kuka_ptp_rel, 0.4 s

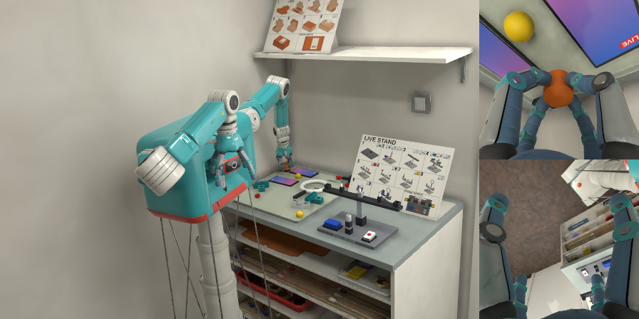R joints 92 66 -44 127 124 -108 1, 285 -209 453, 0 0 -100, 0 100 0, 126, tips 0 -73 123, 72 0 123, 0 72 123, -72 0 123. L joints 17 108 -121 86 -134 -13 -53, -70 771 70, -9 23 -97, -11 -97 -22, 27, tips 0 19 123, 20 0 122, 0 -21 123, -20 0 123. Torso joints 565. Base. Camera 1040 -1264 961, -53 78 -34, 84 53 -11

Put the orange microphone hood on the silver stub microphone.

R: PTP_REL {A1 -0.09, A2 0.08, A3 0.03, A4 -0.02, A5 -0.03, A6 -0.01, A7 -0.12}
L: PTP_REL {A1 -0.69, A2 3.43, A3 5.33, A4 6.56, A5 4.81, A6 9.05, A7 -3.58}
L: GRIP(12.0)
